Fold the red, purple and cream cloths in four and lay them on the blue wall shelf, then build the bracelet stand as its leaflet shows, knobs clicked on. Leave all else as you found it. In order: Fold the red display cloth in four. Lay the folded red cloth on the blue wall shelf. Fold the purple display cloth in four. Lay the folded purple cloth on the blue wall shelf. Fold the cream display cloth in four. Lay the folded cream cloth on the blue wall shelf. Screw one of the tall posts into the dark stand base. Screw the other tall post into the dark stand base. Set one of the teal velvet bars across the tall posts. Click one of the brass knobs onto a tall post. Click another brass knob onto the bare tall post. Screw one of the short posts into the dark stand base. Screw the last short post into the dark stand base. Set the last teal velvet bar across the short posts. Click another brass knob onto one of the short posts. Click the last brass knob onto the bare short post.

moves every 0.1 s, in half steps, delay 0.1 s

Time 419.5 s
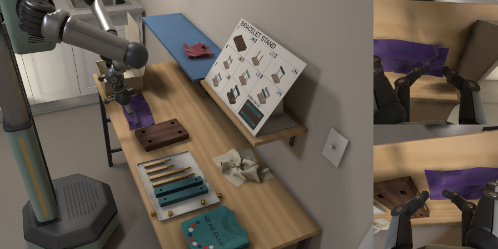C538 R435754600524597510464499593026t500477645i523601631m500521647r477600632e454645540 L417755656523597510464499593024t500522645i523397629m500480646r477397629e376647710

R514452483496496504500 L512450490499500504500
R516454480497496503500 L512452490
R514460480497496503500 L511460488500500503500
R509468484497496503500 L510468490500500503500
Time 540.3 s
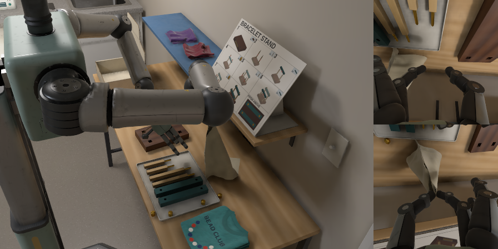C538 R527706525530589535448484584000t500491644i523577645m500508645r477577645e519621428 L492744544552582523460500592040t500529645i523397629m500472646r477397629e432638590

R488466510494502497500 L497496497
R489476506496502499500
R492484503
R497492500m500491497
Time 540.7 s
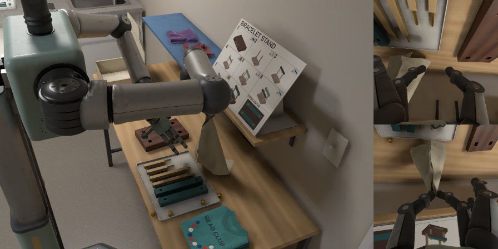C538 R525699527531590531449488585000t500491644i523577645m500508645r477577645e518617435 L491743544552582523460500592040t500529645i523397629m500472646r477397629e432638590

R499496499
hold
hold
Rt500506498
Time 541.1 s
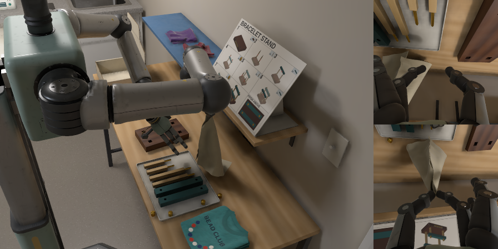C538 R525699528531590531449488585000t500490644i523577645m500508646r477577645e517616435 L491744544552582523460500592040t500529645i523397629m500472646r477397629e432638590

Rm500491496
R498500496
L498498496
hold
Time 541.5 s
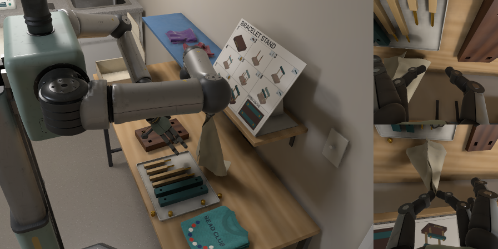C538 R525699527531590531449488585000t500490644i523577645m500508646r477577645e517616435 L491743544552582523460500592040t500529645i523397629m500472646r477397629e432638590

R498498496 L500498497
L500498497
hold
hold
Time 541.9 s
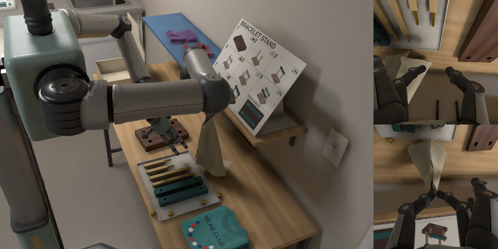C538 R525699527531590531449488585000t500490644i523577645m500508646r477577645e517617435 L491743544552582523460500592040t500529645i523397629m500472646r477397629e432638590

hold
hold
hold
hold
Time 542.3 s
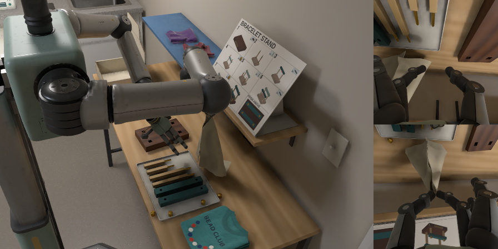C538 R525699527531590531449488585000t500490644i523577645m500508646r477577645e518617435 L491743544552582523460500592040t500529645i523397629m500472646r477397629e432638590

hold
hold
hold
hold
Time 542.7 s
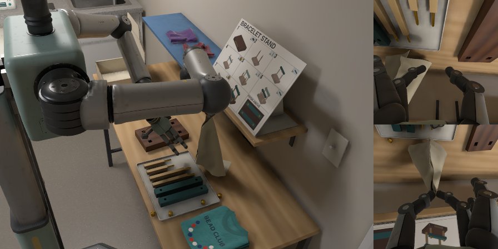C538 R525699527531590531449488585000t500490644i523577645m500508646r477577645e517617435 L491743544552582523460500592040t500529645i523397629m500472646r477397629e432638590

hold
hold
hold
hold
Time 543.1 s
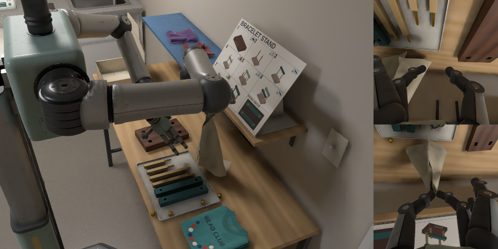C538 R525699527531590531449488585000t500490644i523577645m500508646r477577645e517617435 L491743544552582523460500592040t500529645i523397629m500472646r477397629e432638590

hold
hold
hold
hold
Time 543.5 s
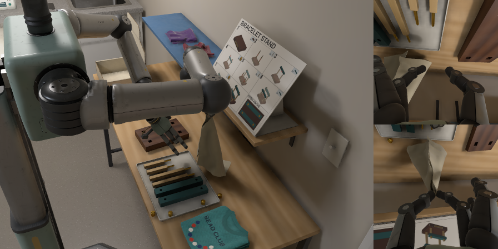C538 R525699527531590531449488585000t500490644i523577645m500508646r477577645e517617435 L491743544552582523460500592040t500529645i523397629m500472646r477397629e432638590

hold
hold
hold
hold
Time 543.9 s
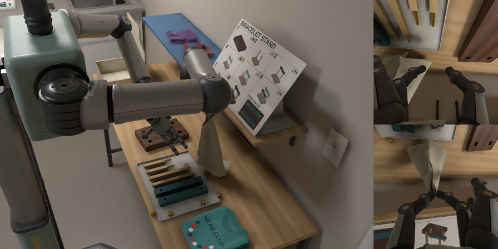C538 R525699527531590531449488585000t500490644i523577645m500508646r477577645e517617435 L491743544552582523460500592040t500529645i523397629m500472646r477397629e432638590

hold
hold
hold
hold
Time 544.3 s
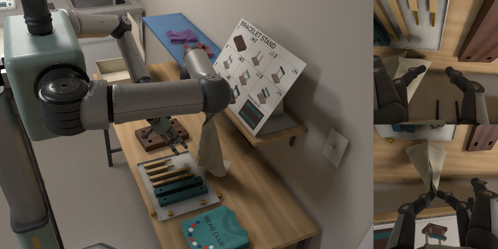C538 R525699527531590531449488585000t500490644i523577645m500508646r477577645e517617435 L491743544552582523460500592040t500529645i523397629m500472646r477397629e432638590

hold
hold
hold
hold
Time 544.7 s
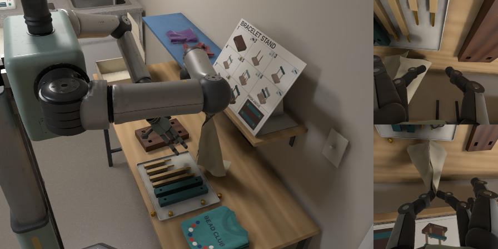C538 R525699527531590531449488585000t500490644i523577645m500508646r477577645e517617435 L491743544552582523460500592040t500529645i523397629m500472646r477397629e432638590

hold
hold
hold
hold
hold
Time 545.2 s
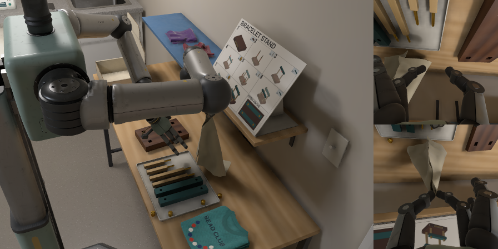C538 R525699527531590531449488585000t500490644i523577645m500508646r477577645e517617435 L491743544552582523460500592040t500529645i523397629m500472646r477397629e432638590

hold
hold
hold
L500500494501500499500
L500500492
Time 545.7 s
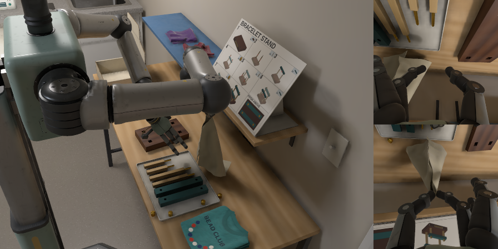C538 R525699527531590531449488585000t500490644i523577645m500508646r477577645e517617435 L491743544552582523460500592040t500529645i523397629m500472646r477397629e432638590

R498498496499500501500 L502502486500498497500
L505504480501496496500
R499498499499500504500 L508508474503496494500
R499498499499500504500 L508510469503494494500
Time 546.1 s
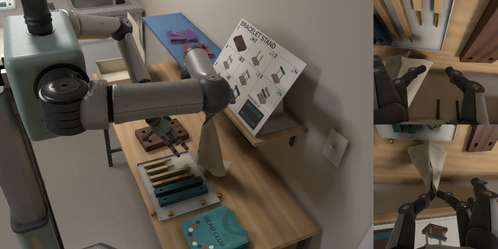C538 R525699527530590531449488585000t500490644i523577645m500508646r477577645e517616435 L492744541554581524459500591040t500529645i523397629m500472646r477397629e434640588

R500498497499498504500 L510508466503494494500
R500498497499498504500 L510510466504494493500
R500496497499500504500 L510510469504494493500
R497496497499500504500 L509510467503494494500
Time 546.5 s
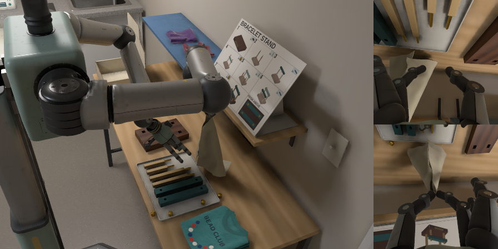C538 R525699527527592530449488585000t500490644i523577645m500508646r477577645e517616435 L495747535556578528455500589040t500529645i523397629m500472646r477397629e437647582

R499498499497500503500 L509510470503494494500
R499498499496500504500 L510510471504494493500
R499498499497498506500 L513510471504496493500
L515510473504496496500
